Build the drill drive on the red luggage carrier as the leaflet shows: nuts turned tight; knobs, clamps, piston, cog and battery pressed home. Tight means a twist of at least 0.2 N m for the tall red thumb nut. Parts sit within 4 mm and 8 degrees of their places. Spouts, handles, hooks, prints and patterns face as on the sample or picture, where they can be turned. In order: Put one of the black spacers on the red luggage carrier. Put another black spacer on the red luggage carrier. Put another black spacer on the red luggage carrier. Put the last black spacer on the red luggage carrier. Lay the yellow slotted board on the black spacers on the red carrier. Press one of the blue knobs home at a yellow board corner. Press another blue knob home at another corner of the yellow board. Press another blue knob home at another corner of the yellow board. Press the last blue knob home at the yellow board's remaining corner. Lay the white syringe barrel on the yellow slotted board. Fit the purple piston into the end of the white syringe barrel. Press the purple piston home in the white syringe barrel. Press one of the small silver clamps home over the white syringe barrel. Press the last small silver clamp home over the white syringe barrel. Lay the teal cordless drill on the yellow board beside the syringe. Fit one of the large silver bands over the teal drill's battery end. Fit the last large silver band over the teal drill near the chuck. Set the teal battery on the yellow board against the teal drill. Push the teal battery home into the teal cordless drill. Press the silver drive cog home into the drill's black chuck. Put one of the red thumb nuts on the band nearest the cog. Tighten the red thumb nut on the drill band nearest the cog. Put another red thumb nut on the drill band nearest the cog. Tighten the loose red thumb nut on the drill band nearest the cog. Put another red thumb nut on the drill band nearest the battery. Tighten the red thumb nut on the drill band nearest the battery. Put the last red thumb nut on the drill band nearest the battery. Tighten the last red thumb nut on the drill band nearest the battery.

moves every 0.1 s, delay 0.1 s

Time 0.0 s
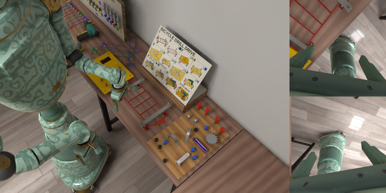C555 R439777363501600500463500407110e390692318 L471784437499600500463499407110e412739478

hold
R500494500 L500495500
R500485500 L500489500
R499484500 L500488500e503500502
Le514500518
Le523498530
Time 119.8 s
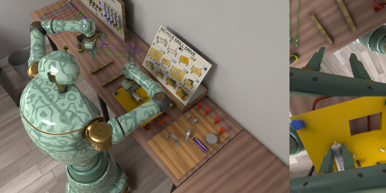C555 R484810472501600500578500563021e522743411 L425782525500600500488500401060e353736529

R500501500
R500503500
R500505500
R500505500
R500504499
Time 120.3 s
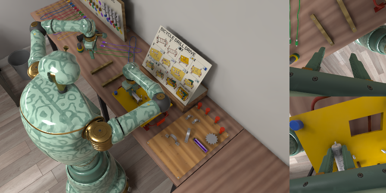C555 R485812472501600500578500563021e522744411 L425782525500600500488500401060e353736529

R500504499
R500505499
R500506500
R500506500
R500505500
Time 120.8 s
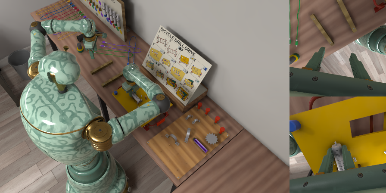C555 R485815472501600500578500563021e522746411 L425782525500600500488500401060e353736529

R500500500
hold
hold
hold
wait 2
R500500499500500500511
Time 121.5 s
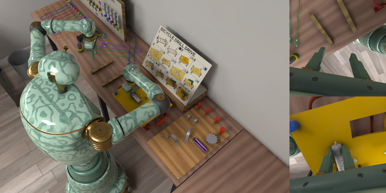C555 R485815472501600500578500562021e522747411 L425782525500600500488500401060e353736529

hold
hold
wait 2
R500494500
R501487498500499500496
R508479493
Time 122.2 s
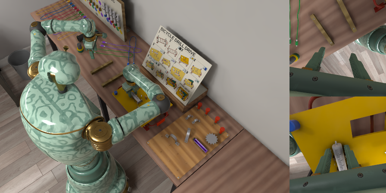C555 R485815472501600500578500563032e522746411 L425782525500600500488500401060e353736529

R518476485
R530482476
R539492469
R543500465
R543503465499501500500
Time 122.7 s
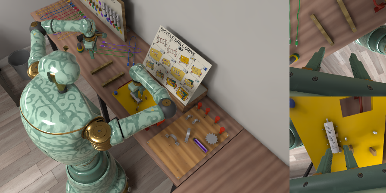C555 R494805464501600500578499563028e529740398 L425782525500600500488500401060e353736529

R543504465
R543505465
R542505466500500500500
R543504466
R543504466
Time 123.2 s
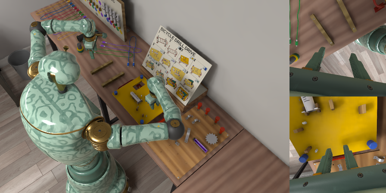C555 R520808444500600500578500563028e535743373 L425782525500600500488500401060e353736529

R543504466
R544504465
R543505465
R543505466
R542504467
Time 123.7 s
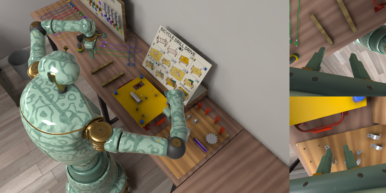C555 R544810425500600500578500563028e534745353 L425782525500600500488500401060e353736529

R543504466
R543504465
R543505466500501499500
R542506467
R538508470
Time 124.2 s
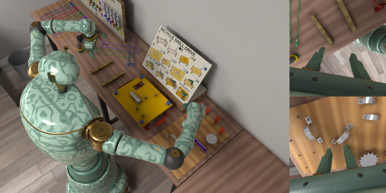C555 R567813406500600500578500562028e532747344 L425782525500600500488500401060e353736529

R531511475
R519512485
R508511494
R502507499
hold
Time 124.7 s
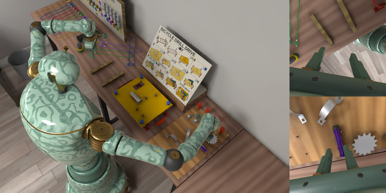C555 R581819395500600500579500562028e532750344 L425782525500600500488500401060e353736529

hold
hold
R500503501
R500507501
R501514502
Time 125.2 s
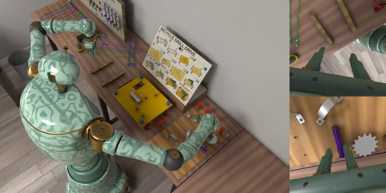C555 R581820395500600500579500562028e532750344 L425782525500600500488500401060e353736529

R501520502
R501523502e501506508
R501522501501499500500
R500517501
R499510500500500500500
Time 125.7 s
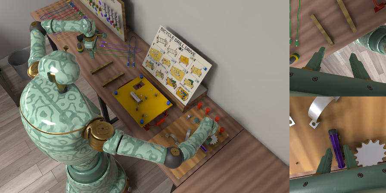C555 R582830396500600500578500562028e532754348 L425782525500600500488500401060e353736529

R500504500
hold
hold
R499499500500500500482
hold
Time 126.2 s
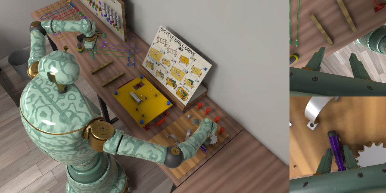C555 R582833397500600500578500562026e532755349 L425782525500600500488500401060e353736529

hold
hold
R500499499500500500494
hold
hold
R500500500
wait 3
R499493500
R499484500
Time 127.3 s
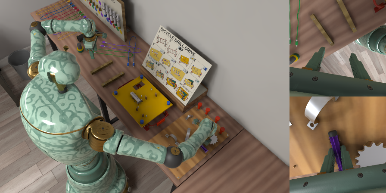C555 R582833397500600500578500562016e532755349 L425782525500600500488500401060e353736529

R499471500
R495461503
R482462511
R468471520
R458482527
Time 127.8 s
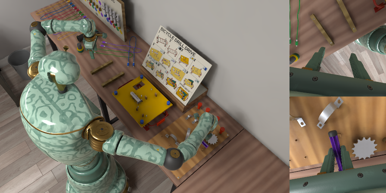C555 R578818399500600500578500562016e532749344 L425782525500600500488500401060e353736529

R454490530
R453495530e502494505
R452496530
R452496531
R453497531
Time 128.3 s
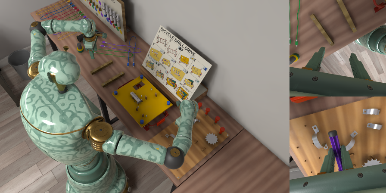C555 R555812414501600500578499562016e532746346 L425782525500600500488500401060e353736529

R453497530
R452496531
R453496530
R452496530
R453497530
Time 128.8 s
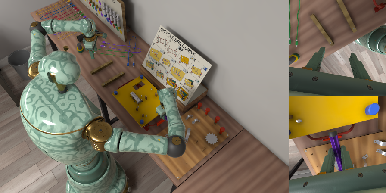C555 R530810431501600500578500562016e535745359 L425782525500600500488500401060e353736529

R454498530
R459504527
R464511522
R478515513
R491514505
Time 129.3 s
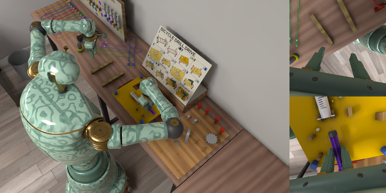C555 R507812445501600500578500562016e534746379 L425782525500600500488500401060e353736529

R499508500
hold
R500500500
hold
hold
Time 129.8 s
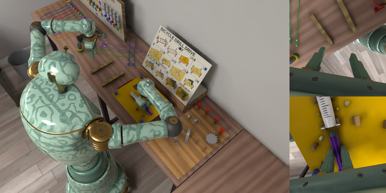C555 R505816447500600500578500562016e534748381 L425782525500600500488500401060e353736529

R499499501
R497499503
R496499505
R496500505
R497500504
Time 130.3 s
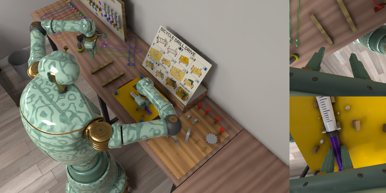C555 R503816449500600500578500562016e533748383 L425782525500600500488500401060e353736529

R497500504
R497499503
R497499502
hold
hold
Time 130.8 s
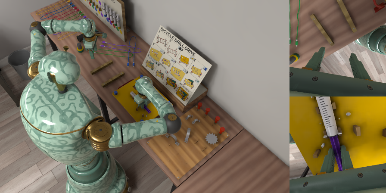C555 R502816450500600500578500562016e533748386 L425782525500600500488500401060e353736529

hold
R499500501
R497500504
R494499508
R492499510
R492500508
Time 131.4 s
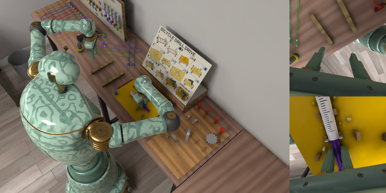C555 R500816453500600500578500562016e532749388 L425782525500600500488500401060e353736529

R495500505500500500510
hold
R499499501
hold
R500499499
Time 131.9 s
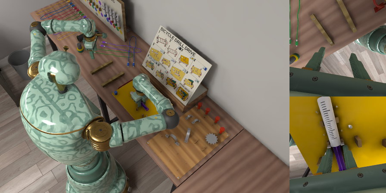C555 R498816455500600500578500562026e531749391 L425782525500600500488500401060e353736529

R503500496
R506500492500500500503
R511500485
R516499479
R518499476
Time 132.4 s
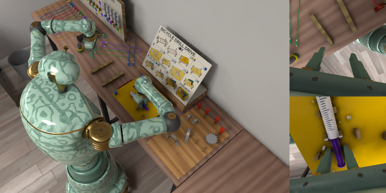C555 R502816450500600500578500562029e533748387 L425782525500600500488500401060e353736529

R518500477
R513500483
R508499490
R504499495
hold
